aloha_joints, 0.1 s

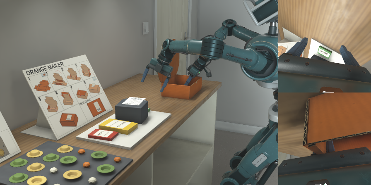R joints 112 28 -125 114 -116 59 -84, 495 -110 24, 51 0 -86, 0 100 0, 9. L joints 121 58 -120 102 -97 73 -40, 531 335 118, 38 14 -92, -92 -8 -39, 97. Torso joints 358. Base. Camera -134 1888 548, 41 -87 -27, -90 -43 0
[2.106, 1.005, -2.092, 1.787, -1.688, 1.267, -0.693, 0.88, 1.955, 0.495, -2.186, 1.998, -2.025, 1.027, -1.471, 0.08, 0.358, 0.000, 0.000, 0.000]

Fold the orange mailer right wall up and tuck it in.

[2.088, 1.041, -2.074, 1.686, -1.642, 1.285, -0.565, 0.88, 1.942, 0.490, -2.192, 2.013, -2.063, 1.032, -1.430, 0.00, 0.357, 0.000, 0.000, 0.000]
